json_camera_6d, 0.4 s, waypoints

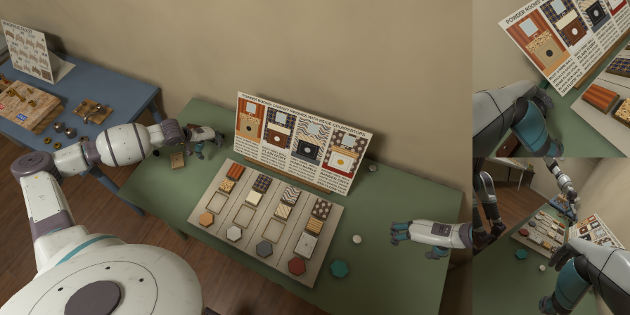R 528 265 872, 13 53 84, -83 -41 39, 70, tips 22 12 153, 34 103 155, 9 103 154. L -117 -33 1303, 12 54 83, -73 62 -29, 74, tips 21 -11 153, 33 -105 155, 9 -105 154. Base. Camera 1143, -13 -52 -84
{"right": {"position": [0.528, 0.265, 0.872], "rotation": [-0.547, 0.743, -0.385, -0.827, -0.407, 0.389], "gripper": 0.070, "thumb": [0.022, 0.012, 0.153], "index": [0.034, 0.103, 0.155], "middle": [0.009, 0.103, 0.154]}, "left": {"position": [-0.117, -0.033, 1.303], "rotation": [0.673, 0.572, -0.469, -0.729, 0.620, -0.291], "gripper": 0.074, "thumb": [0.021, -0.011, 0.153], "index": [0.033, -0.105, 0.155], "middle": [0.009, -0.105, 0.154]}, "base": [0.000, 0.000, 0.000]}

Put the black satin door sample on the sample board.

{"right": {"position": [0.527, 0.265, 0.872], "rotation": [-0.547, 0.743, -0.385, -0.827, -0.407, 0.388], "gripper": 0.071, "thumb": [0.022, 0.012, 0.153], "index": [0.034, 0.104, 0.155], "middle": [0.009, 0.103, 0.154]}, "left": {"position": [-0.111, -0.123, 1.378], "rotation": [0.849, 0.384, -0.363, -0.515, 0.756, -0.405], "gripper": 0.074, "thumb": [0.021, -0.010, 0.153], "index": [0.033, -0.105, 0.155], "middle": [0.009, -0.105, 0.154]}, "base": [0.000, 0.000, 0.000]}
